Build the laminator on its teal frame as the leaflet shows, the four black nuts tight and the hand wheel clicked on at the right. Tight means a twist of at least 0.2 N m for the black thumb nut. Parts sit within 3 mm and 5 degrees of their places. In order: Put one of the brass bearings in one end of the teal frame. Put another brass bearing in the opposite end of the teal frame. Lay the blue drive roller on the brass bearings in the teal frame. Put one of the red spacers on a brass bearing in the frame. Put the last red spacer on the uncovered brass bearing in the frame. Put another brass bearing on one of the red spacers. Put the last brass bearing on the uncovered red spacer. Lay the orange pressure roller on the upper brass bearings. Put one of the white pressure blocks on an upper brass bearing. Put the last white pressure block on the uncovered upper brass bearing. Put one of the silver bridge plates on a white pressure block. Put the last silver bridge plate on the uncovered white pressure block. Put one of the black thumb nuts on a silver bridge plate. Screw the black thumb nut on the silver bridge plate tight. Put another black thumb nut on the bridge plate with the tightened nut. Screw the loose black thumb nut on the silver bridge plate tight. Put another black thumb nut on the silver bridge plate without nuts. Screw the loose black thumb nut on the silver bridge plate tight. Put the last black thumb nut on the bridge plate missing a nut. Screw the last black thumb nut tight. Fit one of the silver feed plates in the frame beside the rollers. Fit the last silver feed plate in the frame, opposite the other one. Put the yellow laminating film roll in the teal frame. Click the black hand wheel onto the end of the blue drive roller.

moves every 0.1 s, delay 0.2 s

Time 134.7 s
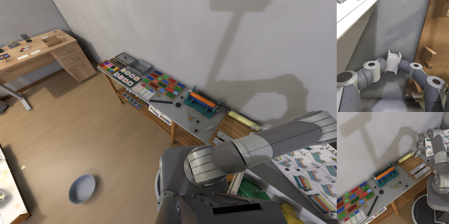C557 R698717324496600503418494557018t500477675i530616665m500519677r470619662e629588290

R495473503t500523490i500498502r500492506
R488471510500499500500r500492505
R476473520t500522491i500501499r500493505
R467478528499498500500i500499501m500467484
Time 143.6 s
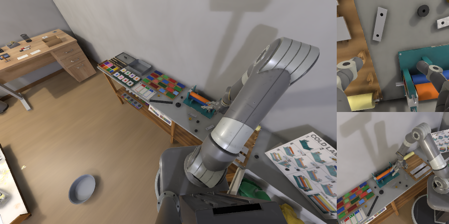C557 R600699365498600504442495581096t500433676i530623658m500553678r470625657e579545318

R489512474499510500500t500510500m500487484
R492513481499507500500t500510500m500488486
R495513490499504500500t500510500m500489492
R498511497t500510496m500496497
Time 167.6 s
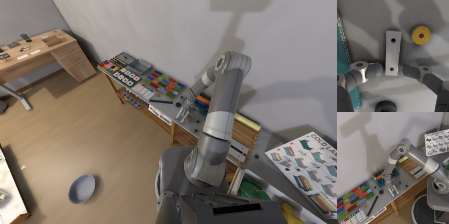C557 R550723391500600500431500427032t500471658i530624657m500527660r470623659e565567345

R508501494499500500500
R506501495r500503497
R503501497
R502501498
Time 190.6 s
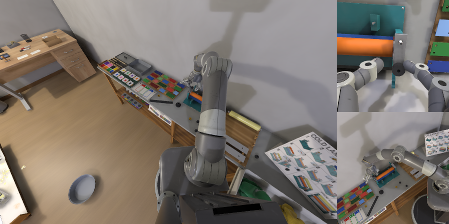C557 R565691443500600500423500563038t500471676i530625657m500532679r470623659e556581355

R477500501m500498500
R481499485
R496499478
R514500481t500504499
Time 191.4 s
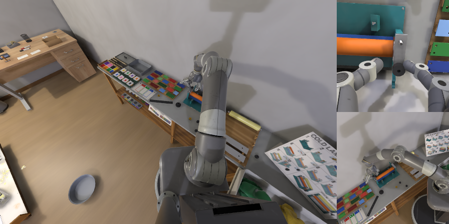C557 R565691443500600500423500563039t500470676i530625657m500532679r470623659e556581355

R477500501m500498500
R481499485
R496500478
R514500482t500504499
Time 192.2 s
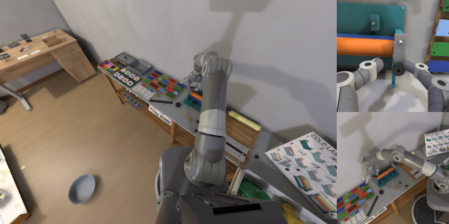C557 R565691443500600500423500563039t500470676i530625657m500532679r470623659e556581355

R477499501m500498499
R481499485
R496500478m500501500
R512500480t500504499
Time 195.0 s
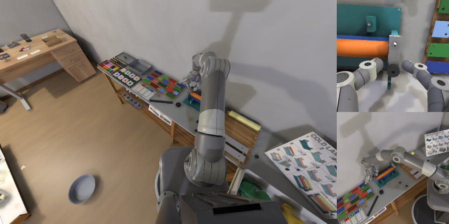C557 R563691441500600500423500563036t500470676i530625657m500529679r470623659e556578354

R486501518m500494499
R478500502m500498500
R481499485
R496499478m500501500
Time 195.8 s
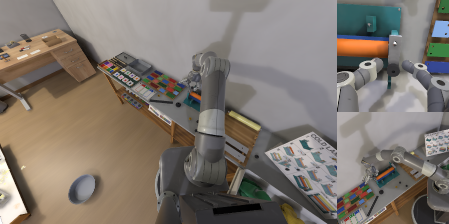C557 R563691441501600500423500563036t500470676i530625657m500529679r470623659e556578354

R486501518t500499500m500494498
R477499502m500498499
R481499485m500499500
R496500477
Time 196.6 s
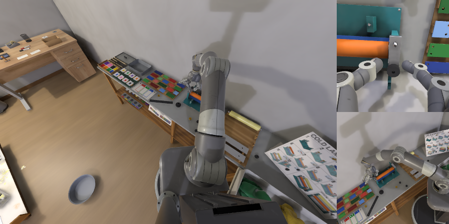C557 R563691441500600500423500563037t500470676i530625657m500530678r470623659e556578354

R486501519m500494499
R478500502m500498499
R481499485
R496499477m500501500
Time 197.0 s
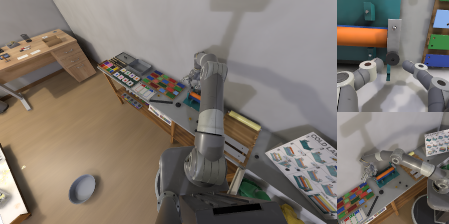C557 R562692448501600500423501563035t500469676i530625657m500527678r470623659e553585356

R513500481t500504499
R523500498
R519500515t500501500
R503501522m500496499
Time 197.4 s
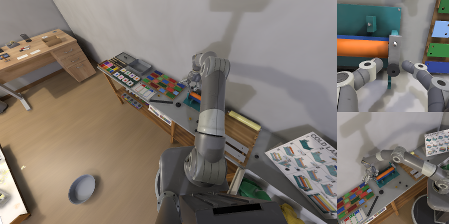C557 R563691441501600500423500563036t500470676i530625657m500529678r470623659e556578354

R486501518m500494499
R477500501
R481499485m500499500
R496500478
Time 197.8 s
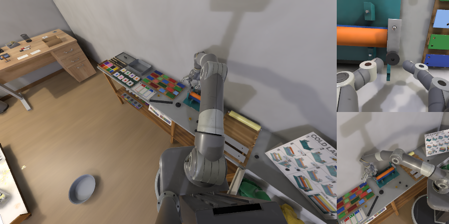C557 R562692448501600500423501563035t500469676i530625657m500528678r470623659e553584356

R514500481t500504499
R523500498
R518499515t500501500
R503501522
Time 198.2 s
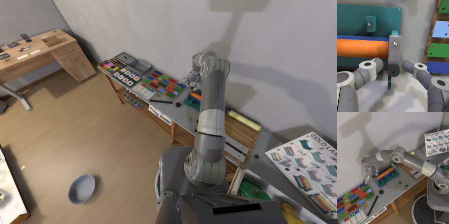C557 R563691441500600500423500563036t500470676i530625657m500529678r470623659e556578354

R486501519m500494499
R477500502m500498500
R481499485
R496500477t500503499
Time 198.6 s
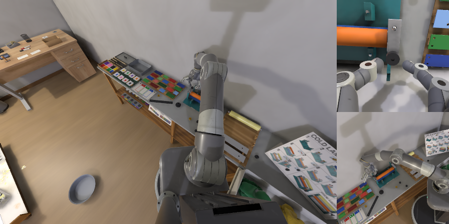C557 R562692448501600500423501563035t500469676i530625657m500527678r470623659e553585356

R513500481t500504499
R523500498
R519500515t500501500
R503501522
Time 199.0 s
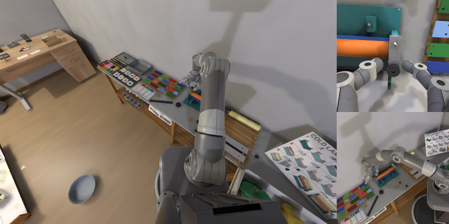C557 R563691441500600500423500563036t500470676i530625657m500529679r470623659e556578354

R487501520m500494498
R486500512m500498499
R494499504
Rm500501500
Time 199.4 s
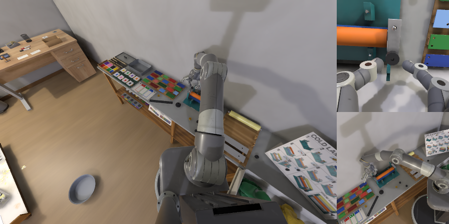C557 R562692449500600500423500563034t500470676i530625657m500527678r470623659e554587357

hold
R497500498
R491500490t500503499
R486500481
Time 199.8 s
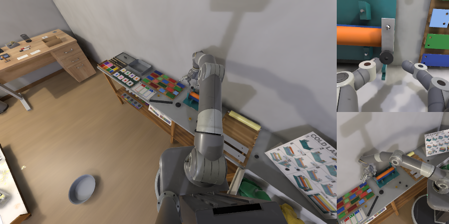C557 R562691449501600500423501563036t500468676i530625657m500527678r470623659e553587357

R496500477t500504498
R512500481t500505498
R523500497t500502500
R519500515t500500501
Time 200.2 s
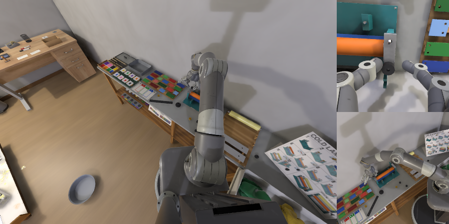C557 R561691442501600500423500563034t500470675i530625657m500528678r470623659e555577354

R503501522t500499501
R486501518m500494499
R477500501m500498500
R481499485
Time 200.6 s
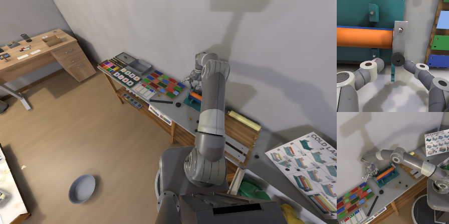C557 R564692447500600500423500564035t500471676i530625657m500529678r470623659e554586357

R496499478
R513499481t500504499
R523500498
R519500515t500501500
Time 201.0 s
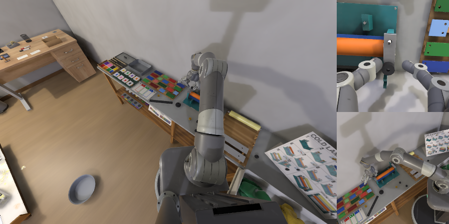C557 R561691442501600500423500563035t500469676i530625657m500528678r470623659e555577353

R504501523
R486501519m500494499
R477500501m500498500
R481500486
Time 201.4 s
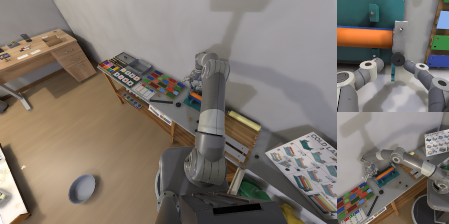C557 R564692447500600500423500564035t500470676i530625657m500528678r470623659e554586357

R495500487t500503499
R509499496500497501500
R512500501499480502500t500503499
R506501500499462503500t500501500
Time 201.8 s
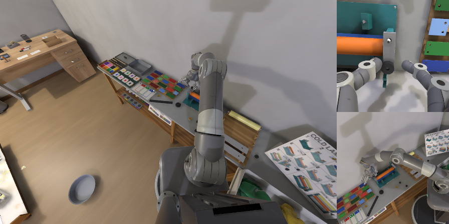C557 R561691445501600500422500563035t500469676i530625657m500527678r470623659e554581355

R501500500500455504500
R500500500500455504500
R501501500501455504500
R501500501502456504500
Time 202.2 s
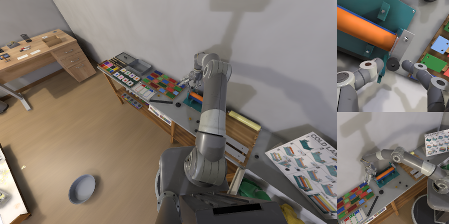C557 R563691445496600498401496512033t500470676i530625657m500527678r470623659e560584355

R501500500501471503500
R501501499500490501500
hold
Rt500499500
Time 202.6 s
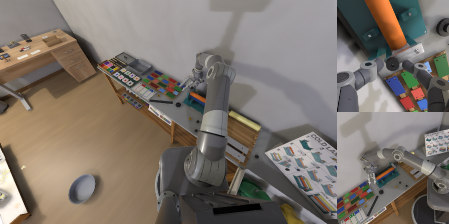C557 R563692445493600497409492460033t500471676i530625657m500528678r470623659e564586355

Rt500502500m500497500r500502498
Rt500505500m500494500
hold
Rt500505500m500494500r500502498
Rt500505500m500494500
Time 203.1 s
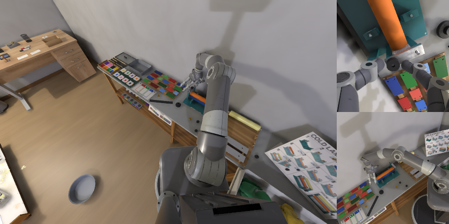C557 R563691445493600497408492461027t500474676i530625657m500524678r470623659e564586355

Rt500505500
Rt500508497i500498502m500487495r500501499
Rt500517493i500494505m500473487r500498502
Rt500520491i500493506m500467484r500494505
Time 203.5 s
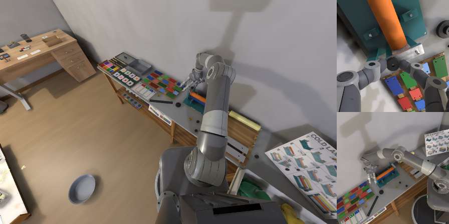C557 R563691445492600497408492461020t500478676i530624657m500521679r470621660e564586355

R500500500500506500500t500517492i500492506m500472486r500492506
R500500500500513500500t500516493i500492506m500473488r500492506
R500500500500517500500t500517493i500492506m500472487r500494504
R500500500500518500500t500519492i500492505m500470486r500498501
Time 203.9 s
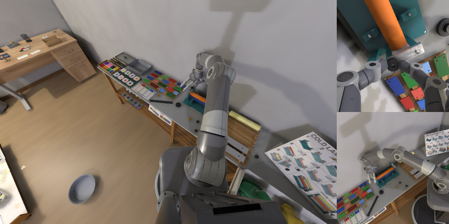C557 R563692445492600498405492470018t500479675i530615665m500520677r470611668e563586355

R500500500500517500500i500492505m500469485
R500500500500517500500i500492505r500503498
R500500500500518500500i500492505
R500500500500518500500
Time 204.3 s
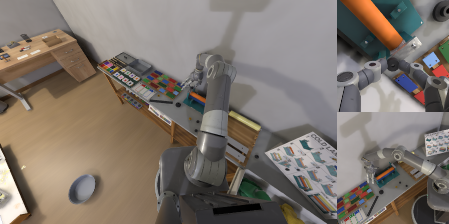C557 R563692445492600500400492496017t500479675i530605671m500519677r470604673e563584354

R500500500500518500500
R500500500500517500500e501495497
R500500499500517500500
R500500500500518500500
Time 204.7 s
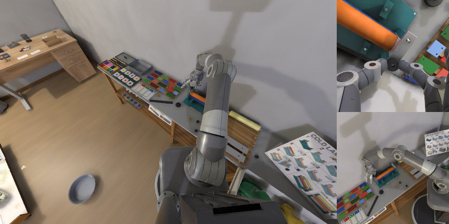C557 R563692445492600502403492523017t500479675i530600675m500519677r470605672e563582354

R500499500500518500500
R500499500500518500500
R500500500500518500500
R500500500500517500500
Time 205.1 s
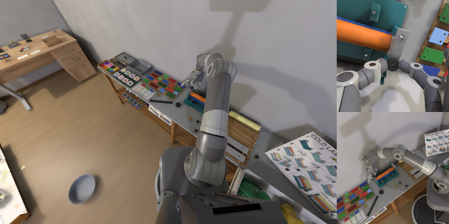C557 R563692445493600504413492549017t500479675i530600675m500519677r470605672e561580353

R500500500500517500500
R500499500500518500500
R500499500500518500500
R500500500500518500500
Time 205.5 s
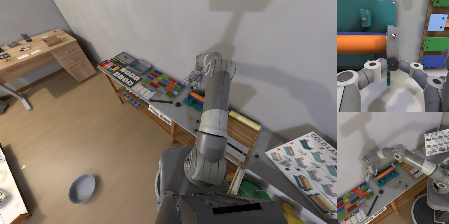C557 R563692445494600506429492570017t500479675i530600675m500519677r470606672e559578353

R500500500500518500500
R500500500500517500500
R500500500500512500500
hold
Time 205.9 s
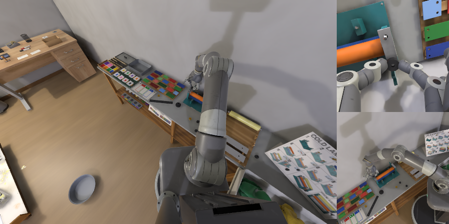C557 R563692445496600507450492586018t500479675i530600675m500519677r470606672e556577353

hold
Rt500517493m500473488r500502499
Rt500507497m500488496r500501499
Rt500499500m500501500r500499500
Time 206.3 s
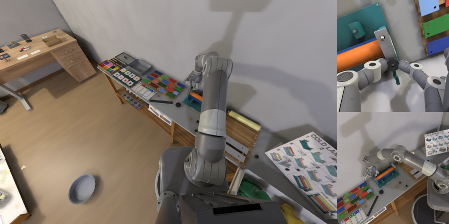C557 R563692445496600507453492588018t500479675i530600675m500520678r470606672e556576353

Rt500498500m500502500r500499500
Rt500497500m500503500
Rt500496500m500503500r500501500
hold
Ri500507496m500502500r500505497
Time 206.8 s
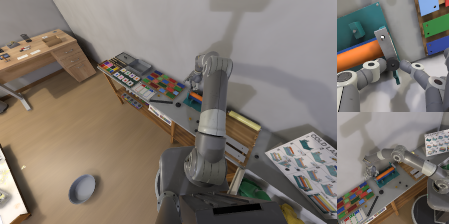C557 R563692445496600507454492588024t500475675i530600675m500523678r470605672e556576353

Ri500514491r500510493
Rt500499500i500518487m500501500r500507495
Ri500516488m500501500r500511491
Ri500512491r500510492
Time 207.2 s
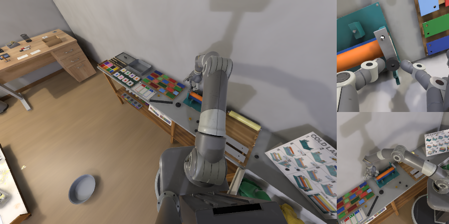C557 R563692445496600507454492588029t500473675i530609669m500525678r470613667e556576353

hold
R500499500500499500500t500498500i500503497m500502500r500505496
R500499500500483499500
R500500500499463499500i500502498r500501499
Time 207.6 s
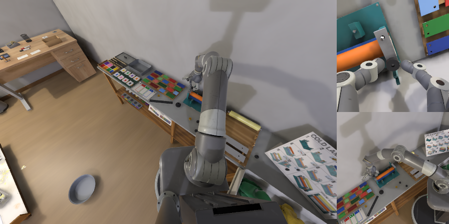C557 R563692445496600507454492588030t500472676i530624658m500526678r470623659e556576353

R501501500499454499500
R500501501499452499500
R500499501499453500500r500502498
R500500500500454501500
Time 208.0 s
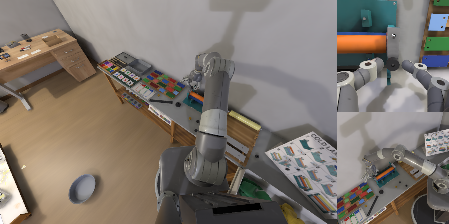C557 R563692445495600504414494550034t500471676i530622659m500527678r470623659e560580353

R501500500500454501500
R500500500500454502500r500503497
R500500501500467502500
R500501501500486501500
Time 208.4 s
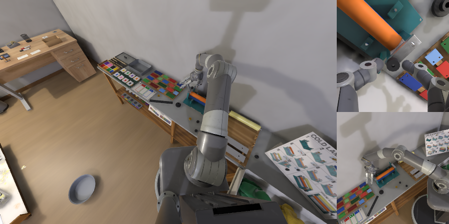C557 R563692445493600498402493481034t500471676i530623658m500527678r470622659e564585355

hold
hold
Rt500504500i500502498m500495500r500502498
Rm500497500
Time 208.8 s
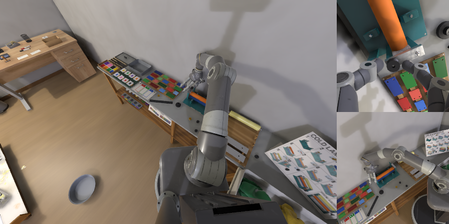C557 R563692445492600497409491460033t500471675i530623658m500527678r470622659e565587355

Rt500507498i500499500m500488496r500501499
Rt500517494i500497502m500474490r500498501
Rt500525489i500495504m500462481r500495504
Rt500524489i500495504m500463481r500493505
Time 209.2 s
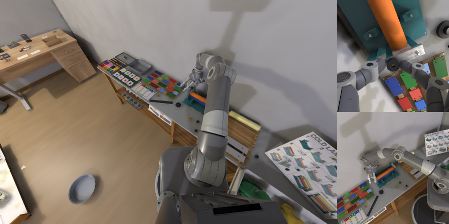C557 R563692445492600497409491460020t500477674i530618663m500520676r470620661e565587355

R501498500500502500500t500525490i500496503r500495504
R501498500500508499500t500524490i500496502r500497502
R500498500500513500500i500497502m500463481r500499500
R500499500500512500500r500499501
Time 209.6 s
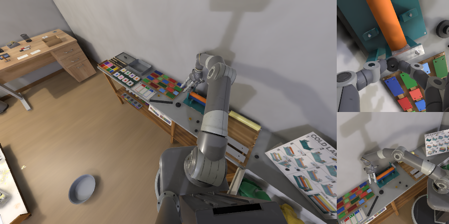C557 R563692445492600497407492465018t500478674i530609670m500520676r470610669e564587355

R500499500500509500500r500496502
R500499500500507500500m500462480r500494503
R500499500500506500500
R500499499500506500500i500502498r500495503
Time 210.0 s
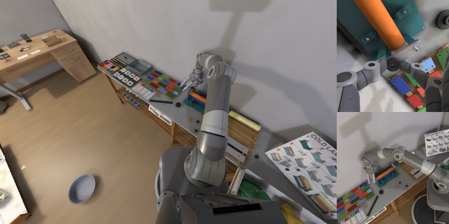C557 R563692445492600498403492478019t500478674i530606672m500520677r470605672e564585355

R500499499500507500500r500494503
R501499500500507500500
R500499500500507500500
R500499500500507500500r500497501
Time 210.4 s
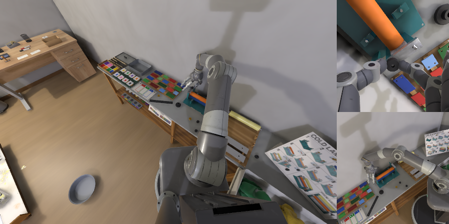C557 R563692445492600499401492486019t500478674i530602674m500520677r470598675e564585354

R501499500500506500500
R501499499500506500500
R501499499500508500500
R500499499500512500500
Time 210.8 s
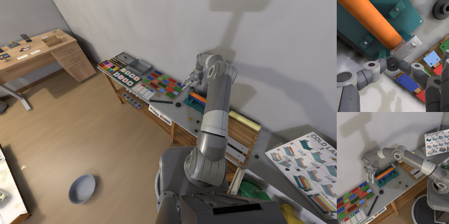C557 R563692445492600500400492495019t500478674i530602674m500520677r470595676e564584354

R500499498500516500500
R500499497499517500500
R500499497499518500500
R500499497500518500500
